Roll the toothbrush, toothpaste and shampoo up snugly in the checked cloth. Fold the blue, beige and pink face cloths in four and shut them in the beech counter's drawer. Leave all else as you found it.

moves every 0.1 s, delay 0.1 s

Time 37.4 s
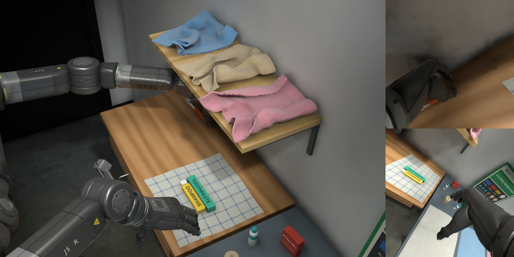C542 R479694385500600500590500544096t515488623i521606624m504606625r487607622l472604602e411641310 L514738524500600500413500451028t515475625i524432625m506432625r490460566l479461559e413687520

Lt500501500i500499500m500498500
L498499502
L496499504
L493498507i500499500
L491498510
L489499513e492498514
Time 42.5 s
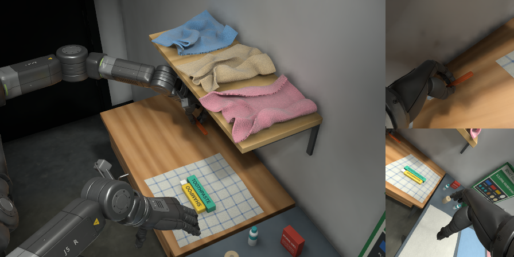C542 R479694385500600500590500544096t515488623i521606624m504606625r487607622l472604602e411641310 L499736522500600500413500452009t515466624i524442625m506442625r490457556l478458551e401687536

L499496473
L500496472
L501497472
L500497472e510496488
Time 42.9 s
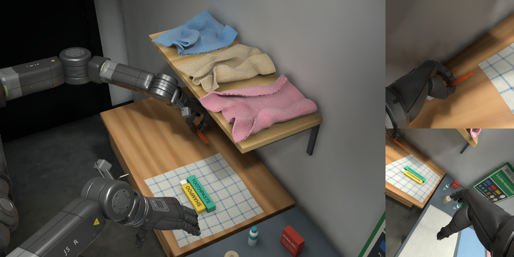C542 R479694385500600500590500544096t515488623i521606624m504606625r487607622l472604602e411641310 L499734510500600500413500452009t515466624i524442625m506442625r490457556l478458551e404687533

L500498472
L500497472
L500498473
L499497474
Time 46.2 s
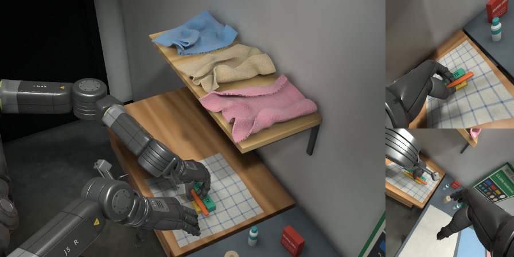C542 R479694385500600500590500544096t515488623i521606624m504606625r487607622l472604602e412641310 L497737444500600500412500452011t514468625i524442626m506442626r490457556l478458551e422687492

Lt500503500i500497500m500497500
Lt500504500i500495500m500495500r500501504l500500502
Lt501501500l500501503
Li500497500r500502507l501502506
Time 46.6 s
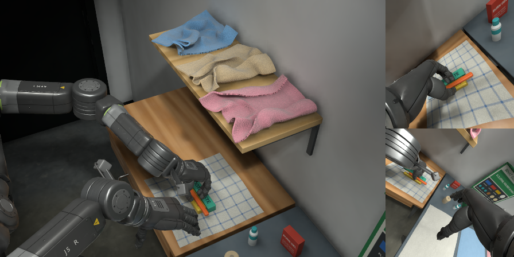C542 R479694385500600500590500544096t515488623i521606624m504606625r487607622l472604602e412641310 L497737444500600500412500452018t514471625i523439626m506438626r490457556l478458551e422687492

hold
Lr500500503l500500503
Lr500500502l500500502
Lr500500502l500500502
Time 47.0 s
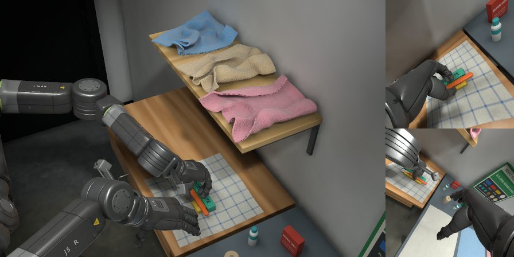C542 R479694385500600500590500544096t515488623i521606624m504606625r487607622l472604602e412641310 L497737444500600500412500452020t515471625i523436626m506435626r490459563l478460557e422687492

hold
Lr500500502
Lr500501501
Ri501500500r500492501l500499501
Ri502500500m501500500r500462496l502480507
Rm502500500r502437471l505448498
Ri502500500m502500500r502446450l507437471
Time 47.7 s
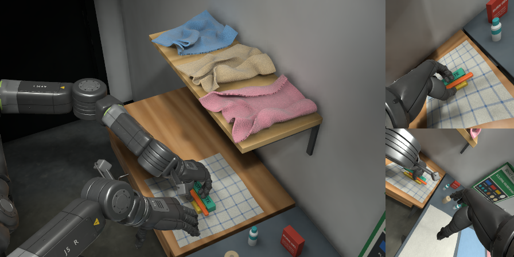C542 R479694385500600500590500544096t515488623i522605624m504606625r487594623l472600605e412641310 L497737444500600500412500452020t515471625i523436626m506435626r490460566l479460559e422687492

Rr502473451l505458452
Rr501495472
Rl500500482
hold
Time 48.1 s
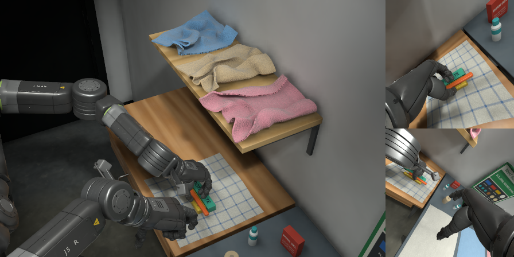C542 R479694385500600500590500544096t515488623i524605624m506606625r490540569l478538565e412641310 L497737444500600500412500452020t515471625i523436626m506435626r490460566l479460559e422687492

Rt500505501i500492501m500494500r500500499l501500498 L499497501t500505500i501495500m500496500
Rt500511501i500486501m500489500r500500499 L499496501t500508500i501492500m500492500
R499500501500499500500t500511501i500486501m500488500 L498493500i500493500
R499501501500497500500t500513500i500489500m500488500 L498490500
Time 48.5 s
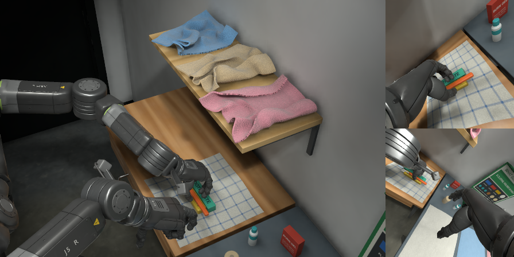C542 R479694385500600500590500544091t515493624i524597626m506601625r490540567l479539560e412641310 L497736444500600500412500452028t515474625i524432626m506432626r490460566l479460559e422687492

R499501501500496500500t500512500i500489500m500488500 L498486501
R500502501500495499500t500513500i500489500m500488500 L498484501
R500504502500494499500t500513500i500489500m500488500 L498485501
R500505502500493500500t500512500i500490500m500488500 L497490501
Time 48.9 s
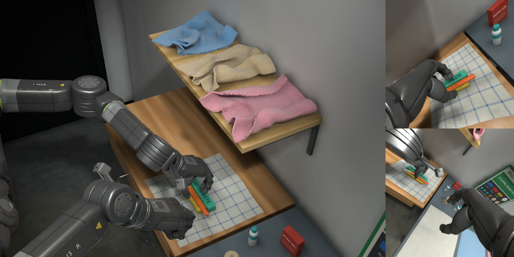C542 R480695386500600500587500549061t515508624i524582626m506585625r490540566l479539560e412643310 L497731444500600500412500452036t515478625i523428626m506427626r490460566l479460559e422684492

R500505503500493500500t500509500i500495500m500495500 L496493502500502500500
R500506503500492500500t500502500i500496500m500495500 L494495504500504500500
R501506503500491500500t500502500m500497500 L492496505500507500500
R501507504500490500500t500504499i500496499m500496499r500500499l500500499 L490496507500510500500
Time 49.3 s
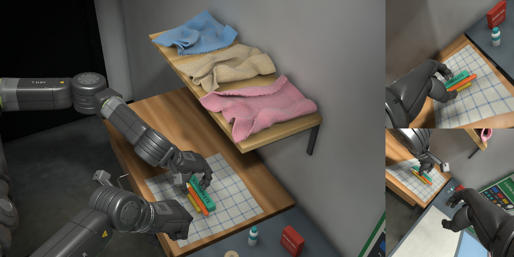C542 R480698386500600500581500558040t515520624i524574626m506575625r490540566l479539560e414647309 L496728445500600500411500454036t515478625i523428626m506427626r490460566l479460559e422683495

R501508505500489500500t500501500i500500499m500499500 L488497509500513500500
R501510507500487500500t500501500i500501500 L486497510500515500500e493498527
R501511508500485500500 L485498511500517500500
R501513509500483500500r500500501 L484498511499519500500
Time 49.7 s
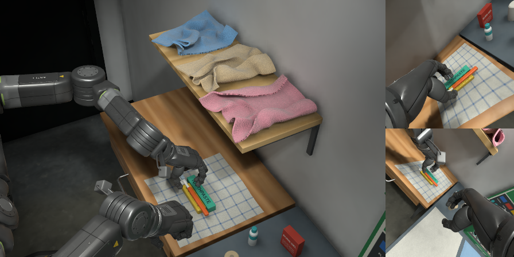C542 R481702388500600500570500571036t515521624i524572625m506573625r490540565l479539559e418653308 L491727448500600500404500471036t515478625i523428626m506427626r490460566l479460559e419683505

R502514510500483499500 L484498511499519501500
R502514511500482499500 L484498511500519501500
R501514512500482500500 L485498510500519500500
R501514513500482500500 L485498509500519500500
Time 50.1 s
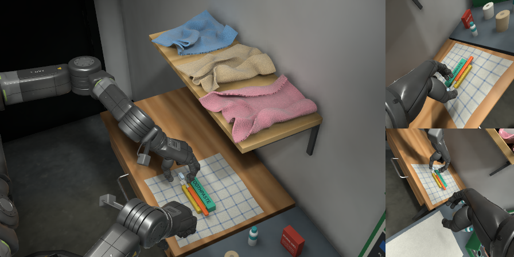C542 R482709392500600500550500587037t515521624i524573625m506573625r490540566l479539559e425664308 L485727453500600500400500499036t515478625i523428626m506427626r490460566l479460559e414684518

R502514512500482500500 L486499507500517500500e489499519
R502514512499483500500 L488499506499516500500
R501513512499484500500 L489499506499515500500
R500512512500485499500 L488500505500516500500
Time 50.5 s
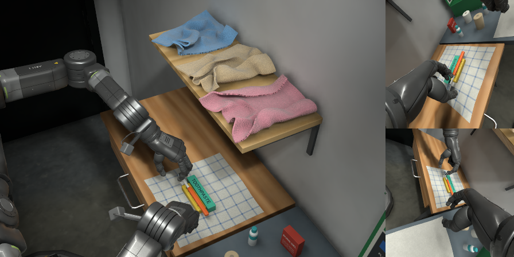C542 R483715397500600500526500597037t515521624i524573625m506573625r490540566l479539559e435685313 L479727456500600500403500525036t515478625i523428626m506427626r490460566l479460559e409685527

R500511511500487499500 L487502504500517500500
R500511512500487500500 L487503503500517500500
R500512513500486500500 L487504504500517500500
R501512513500486500500 L487504504500518501500
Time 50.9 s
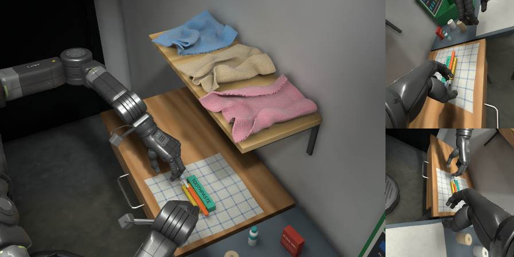C542 R484721402500600500505500600037t515521624i524573625m506573625r490540566l479539559e441696320 L475728458501600500412500548036t515478625i523428626m506427626r490460566l479460559e405686532

R500511513500486500500 L487505503500518501500
R500511513500486500500 L488505503499517500500
R500511513499487500500 L489506503500516500500
R500510513499488499500 L489506502500516500500
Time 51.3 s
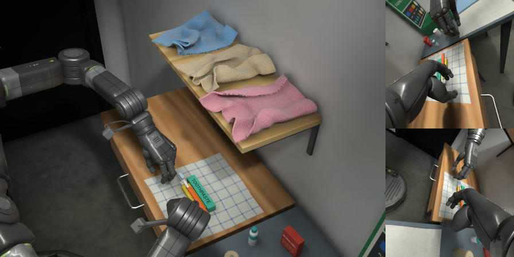C542 R485726408500600500483500599037t515521624i524573625m506573625r490540566l479539559e446703328 L470730459500600500427500569036t515478625i523428626m506427626r490460566l479460559e402689535

R499510512500488499500 L489506502500514500500e497503503
R499510511500489500500 L490506502500513500500
R499509509500491500500 L492506501500511500500
R499509508500493500500 L494506501500509500500
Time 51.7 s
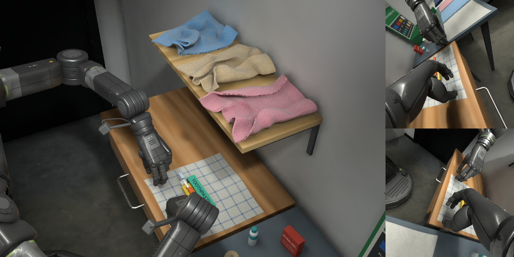C542 R485732413500600500466500594037t515521624i524573625m506573625r490540566l479539559e450708336 L466733460500600500444500583036t515478625i523428626m506427626r490460566l479460559e400691537

R499509506500495500500 L495506501500506500500
R499508504 L496505501500503500500
R499507502 L497505501500502500500
R499506501 L498504500
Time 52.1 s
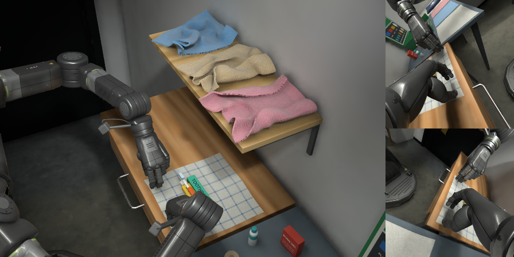C542 R485736415500600500459500591037t515521624i524573625m506573625r490540566l479539559e451710339 L464736460500600500452500588036t515478625i523428626m506427626r490460566l479460559e399693537

R499506500 L499505500
R499505500 L499505500
R499504500 L499504500
R499503500 L499503501
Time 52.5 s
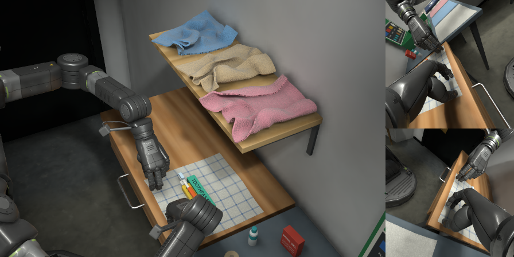C542 R485739415500600500459500591037t515521624i524573625m506573625r490540566l479539559e451711339 L464739460500600500453500588036t515478625i523428626m506427626r490460566l479460559e399694537

R499502500 L499502501
R499501501 L499501501
R499500501 L499500500
hold
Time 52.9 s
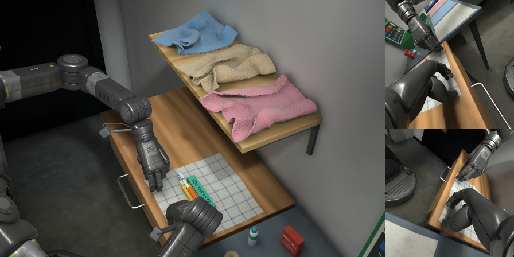C542 R485740415500600500459500591037t515521624i524573625m506573625r490540566l479539559e450712339 L464740460500600500453500588036t515478625i523428626m506427626r490460566l479460559e399695537

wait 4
R498498500
hold
R498498501
R498498501500499500500
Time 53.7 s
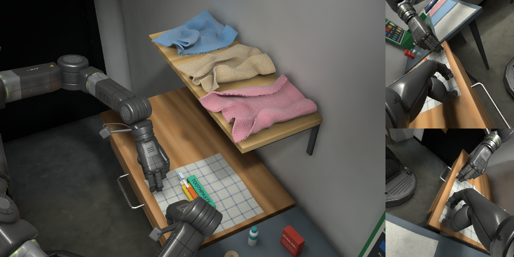C542 R485740415500600500459500591037t515521624i524573625m506573625r490540566l479539559e450712339 L464740460500600500453500588036t515478625i523428626m506427626r490460566l479460559e399695536

hold
hold
R499499500
R500500500 L499500501
R500502501 L500502501
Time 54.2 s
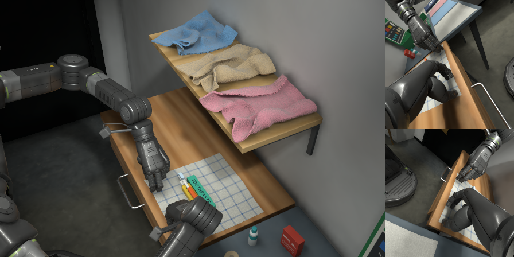C542 R485740415500600500459500591037t515521624i524573625m506573625r490540566l479539559e450712339 L464740460500600500453500588036t515478625i523428626m506427626r490460566l479460559e399695536

R500503501 L500503501499499500500
R500502501 L500502500
R500501501
L499500500
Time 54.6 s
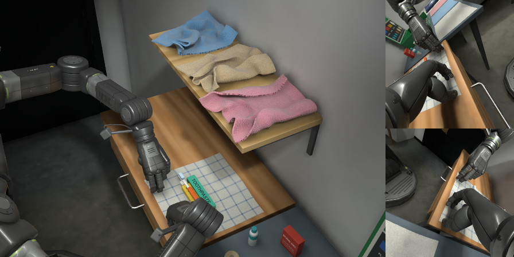C542 R485742415500600500459500591037t515521624i524573625m506573625r490540566l479539559e450712339 L464742460500600500452500588036t515478625i523428626m506427626r490460566l479460559e399696536

hold
hold
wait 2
R499500500 L499500500
R499502500 L499501500
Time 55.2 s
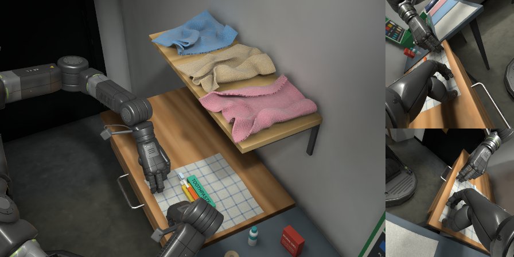C542 R486742416500600500459500591037t515521624i524573625m506573625r490540566l479539559e450712339 L464742460500600499452500588036t515478625i523428626m506427626r490460566l479460559e399696536

R499502500 L499502500
R498502501 L498503500
hold
R499502500
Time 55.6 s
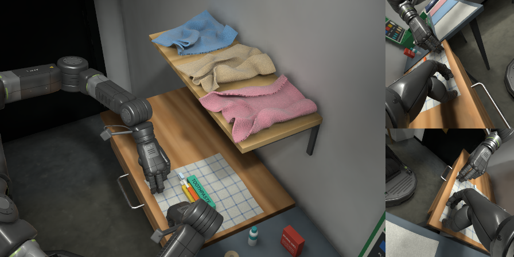C542 R486743416500600500459500591036t515521624i524572625m506573625r490540566l479539559e450713339 L464742460500600499452501588036t515479625i523428626m506428626r490460566l479460559e399697536

L499502501
Rm501500500 Lt501500500i501499500
Lt501500499
Lm500500499
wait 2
R499502501t500504500i500495500m500495500 L499502500t500497501i500505500m500504501
R498501502 L499502499
R498501502t500504500i500495500m499495500 L499502498i500505500
